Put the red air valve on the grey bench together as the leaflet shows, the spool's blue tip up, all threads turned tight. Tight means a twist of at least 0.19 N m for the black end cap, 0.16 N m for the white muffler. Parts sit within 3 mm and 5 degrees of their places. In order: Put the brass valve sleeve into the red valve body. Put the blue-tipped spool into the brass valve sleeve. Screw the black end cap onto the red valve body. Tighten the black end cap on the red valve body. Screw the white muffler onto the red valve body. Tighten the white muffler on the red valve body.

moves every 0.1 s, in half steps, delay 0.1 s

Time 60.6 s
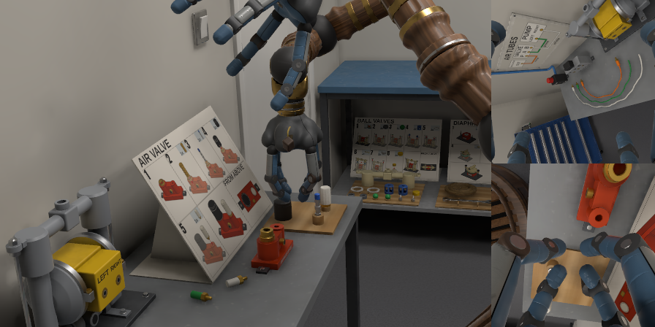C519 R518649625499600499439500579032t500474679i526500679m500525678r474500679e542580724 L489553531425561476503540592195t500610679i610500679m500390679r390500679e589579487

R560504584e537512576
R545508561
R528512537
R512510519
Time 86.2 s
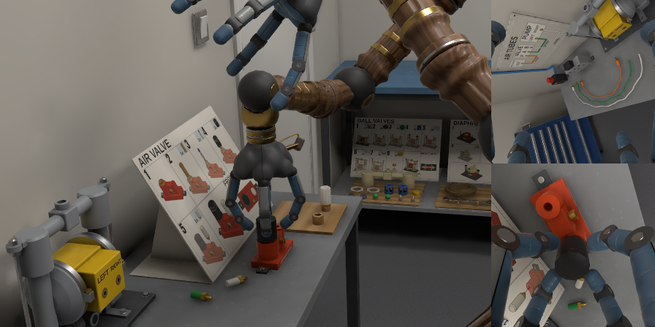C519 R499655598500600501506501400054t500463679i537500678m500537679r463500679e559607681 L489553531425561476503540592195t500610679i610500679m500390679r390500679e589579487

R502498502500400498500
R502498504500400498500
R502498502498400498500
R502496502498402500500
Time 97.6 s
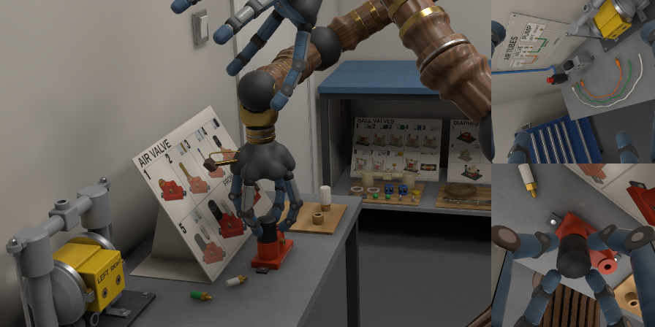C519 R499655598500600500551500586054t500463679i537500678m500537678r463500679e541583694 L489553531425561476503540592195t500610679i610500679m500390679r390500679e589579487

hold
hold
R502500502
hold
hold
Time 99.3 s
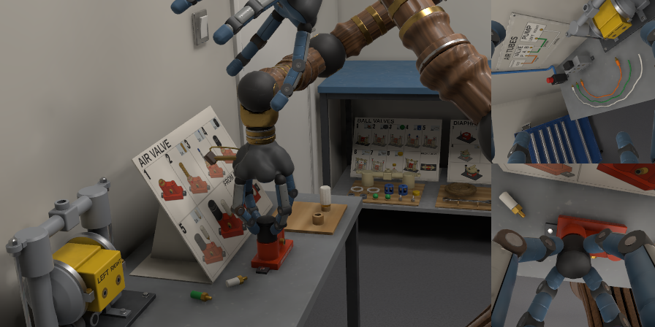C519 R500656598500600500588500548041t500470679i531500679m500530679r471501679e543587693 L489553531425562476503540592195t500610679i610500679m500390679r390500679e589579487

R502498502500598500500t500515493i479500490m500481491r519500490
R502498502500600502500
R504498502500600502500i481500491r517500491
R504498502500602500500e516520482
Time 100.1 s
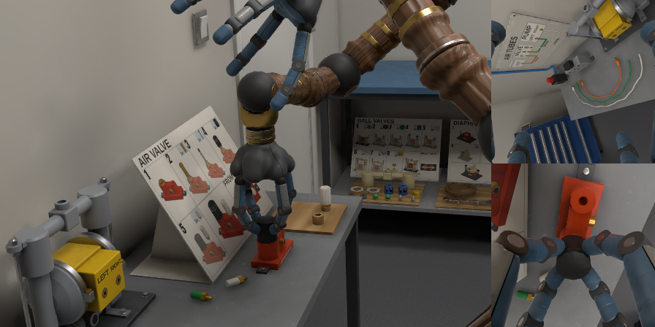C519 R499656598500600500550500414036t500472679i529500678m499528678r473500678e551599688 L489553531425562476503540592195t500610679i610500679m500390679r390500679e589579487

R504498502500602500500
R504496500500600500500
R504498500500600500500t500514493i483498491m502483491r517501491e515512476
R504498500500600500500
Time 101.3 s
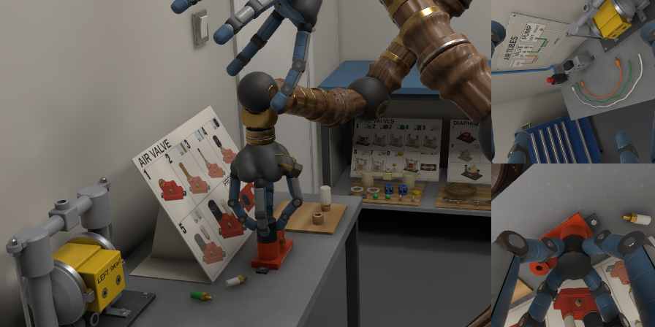C519 R499656598500600500403500525036t500473679i529500678m500529678r473501678e566612675 L489553531425562476503540592195t500610679i610500679m500390679r390500679e589579487

R502496500500602502500
R502496498500600502500
R502496500500600502500
R502496500500588502500e510500481
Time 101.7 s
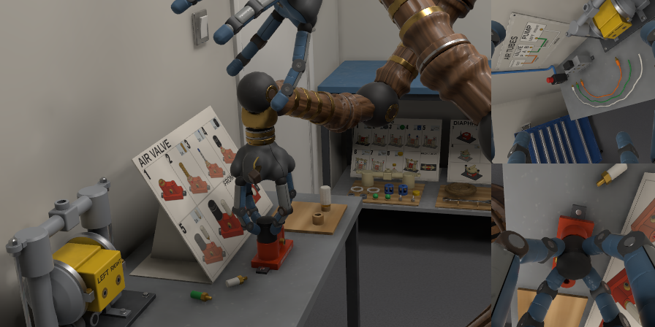C519 R499656598501600500449500586036t500473679i529500678m500528678r473501678e571615669 L490553531425562476503540592195t500610679i610500679m500390679r390500679e589579487

R502496500500566502500i482499491m499483492r516500492
R502496500500550500500
R502496500500546500500
R502496500500546502500
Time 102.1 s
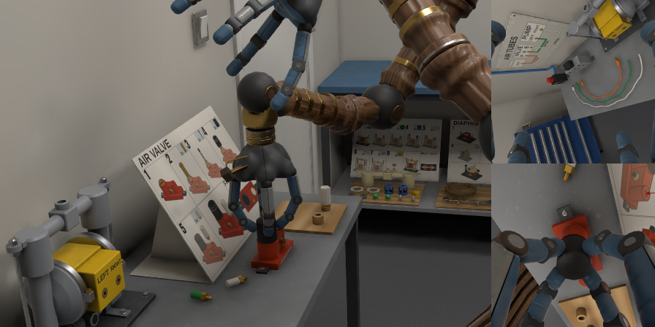C519 R499656598501600500497500600036t500473679i529500678m500529678r473501678e573615666 L489553531425562476503540592195t500610679i610500679m500390679r390500679e589579487

R502496502500546502500
R502496502500546500500
R502496502500546500500
R502496502500546500500
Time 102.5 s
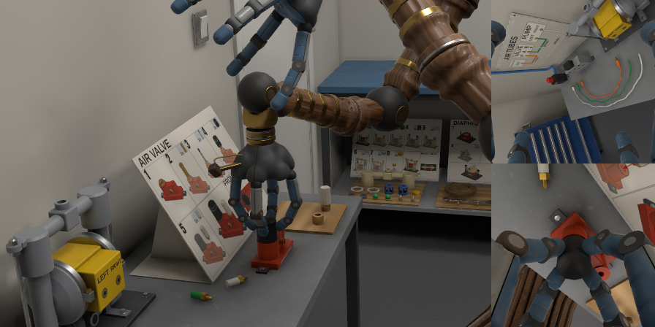C519 R499656598500600500532500595036t500473679i529500678m500529678r473502678e575616663 L489553531425562476503540592195t500610679i610500679m500390679r390500679e589579487

R502496502500546500500
R502496502500542502500i481501491m497482491r515498493
R502496502500536502500
R500496502500530500500
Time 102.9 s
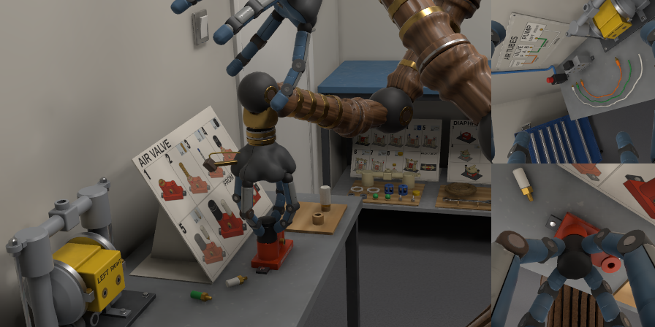C519 R500656598500600500561500579037t500473679i530498678m502529678r474503677e577616661 L489553531425562476503540592195t500610679i610500679m500390679r390500679e589579487

R500496502500526500500i481503491m495482492r514496494e513496472
R502496504500516500500
Rt500514493i481505491m494482491r514494493
hold
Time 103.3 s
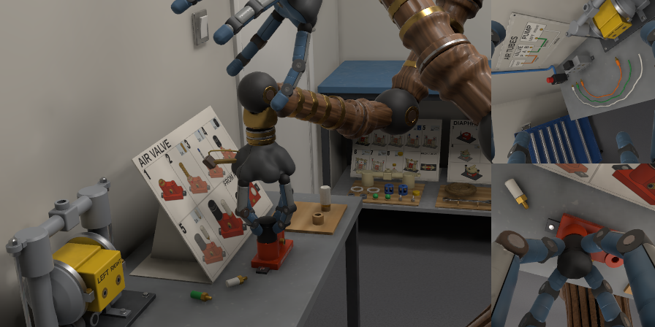C519 R500656598500600500571500570037t500472679i530497679m503529678r474504678e580617658 L489553531425562476503540592195t500610679i610500679m500390679r390500679e589579487

Ri480507491m493482491r514493493
R502498502500500500500
hold
Ri480508490m492482491r514492493
hold
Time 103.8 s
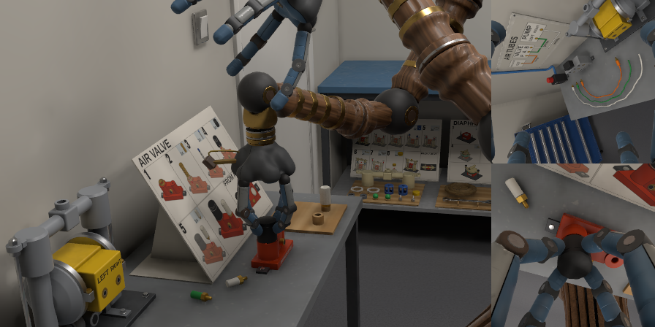C519 R500656598500600500570500571037t500472679i530498679m503529678r474504678e580616657 L489553531425561476503540592195t500610679i610500679m500390679r390500679e589579487

hold
Ri480509490m492482491r514491493
Re510496481
Re518496468
Ri480509490m491482491r514490493e520496465
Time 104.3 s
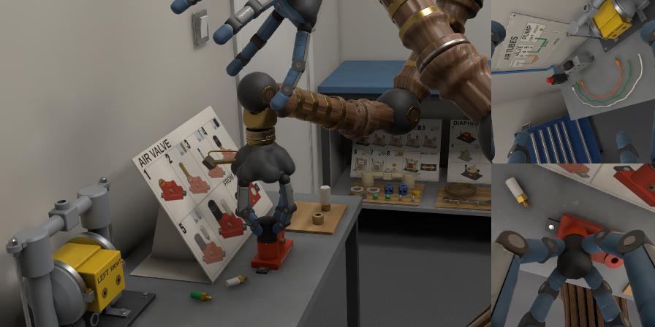C519 R500656598500600500570500571037t500472679i530498679m502529678r474503678e581616656 L489553531425562476503540592195t500610679i610500679m500390679r390500679e589579487

Re518494466
Re518492464
Rt500515492i480510490m496483491r513489493e518490464
Re518488464
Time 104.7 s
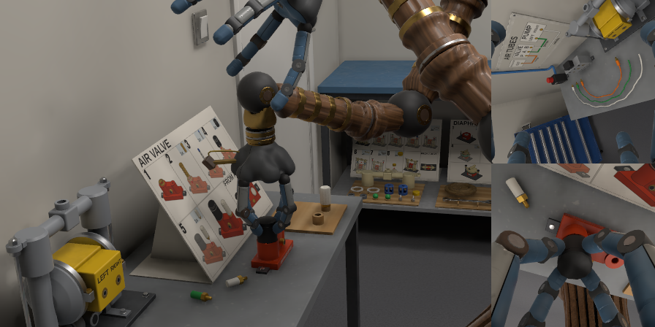C519 R500656598501600500570500572036t500473679i530498679m498528678r474503678e586616649 L489553531425562476503540592195t500610679i610500679m500390679r390500679e589579487

Re518486464
Re516486464
Ri480511490m498483492r513489493e516484464
Re516482462
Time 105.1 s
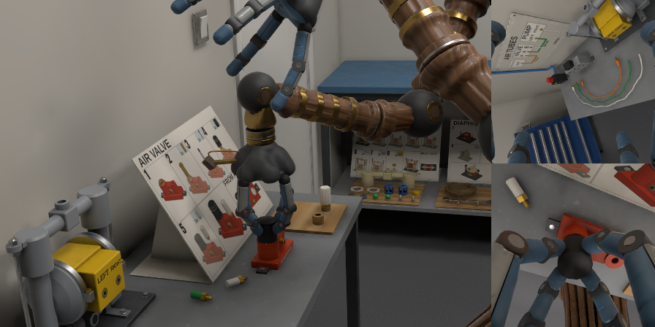C519 R500656598501600500570500572036t500473678i530499679m498528678r474503678e590614642 L489553531425562476503540592195t500610679i610500679m500390679r390500679e589579487

Re516480462
R502496504e516478462
Rt500514493m499482492r512499495e516476462
Re514476462
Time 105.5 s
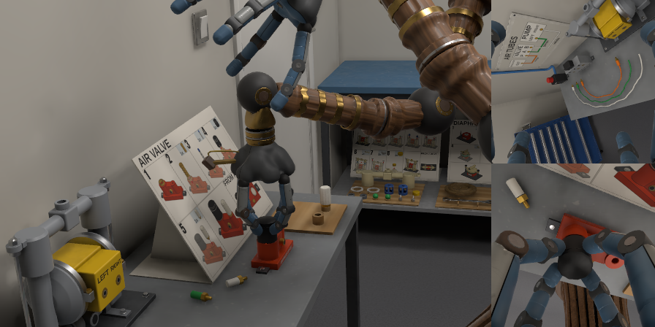C519 R499656598501600500570500571036t500473678i530499679m498529678r475495677e594611634 L489553531425562476503540592195t500610679i610500679m500390679r390500679e589579487

Rm500482491r511502495e513474460
Re513470460
Re512468462
Rm500481491r511503495e512466462
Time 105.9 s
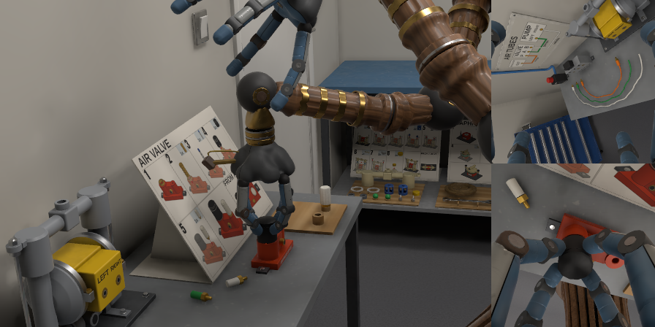C519 R499656598501600500570500571036t500473678i530500679m498529678r475496678e598606626 L489553531425562476503540592195t500610679i610500679m500390679r390500679e589579487

Re512462460
Re510460463
Ri479509490m501482491r511504495e508460463
Re506458465
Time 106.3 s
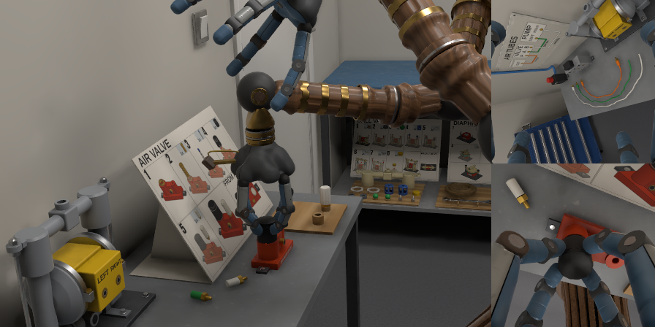C519 R499656598501600500570500571036t500473678i531500679m498529678r475496678e601598617 L489553531425562476503540592195t500610679i610500679m500390679r390500679e589579487

Re504454465
Rt500513494i479508490m501482491r511505495e502452468
Re500450468
Rr510506495e499448470
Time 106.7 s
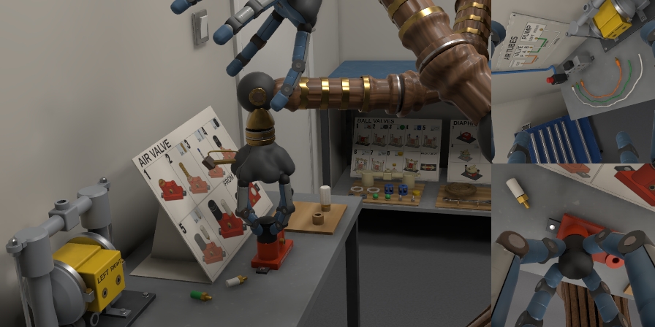C519 R499656598501600500570500571036t500473678i531499679m499529678r475497678e603589610 L489553531425562476503540592195t500610679i610500679m500390679r390500679e589579487

Ri479508489m502481490r510507495e495446472
Re493444475
Re491444477
Rt500507496i487504494m501488495r506504497e490452483
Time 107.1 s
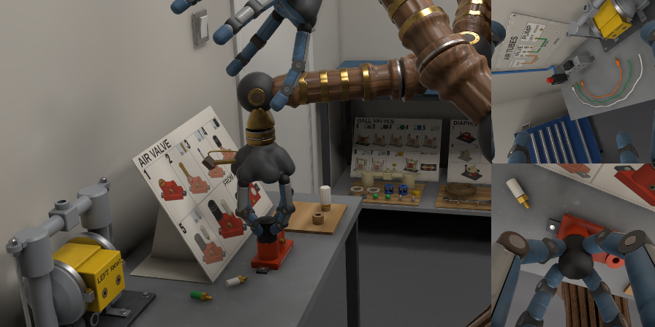C519 R499656597500600500570500571036t500474678i531499679m499529678r475497677e604577603 L489553531425562476503540592195t500610679i610500679m500390679r390500679e588579487

R503496506500498500500t500501499i497501499m500498499r501501499
R503496506500494500500t500499500i501500500m500501500r499500500
R503496506500492500500t500499500m500502500r498500500
R501490506500494502500t500499500i501501500m500502500r498501500
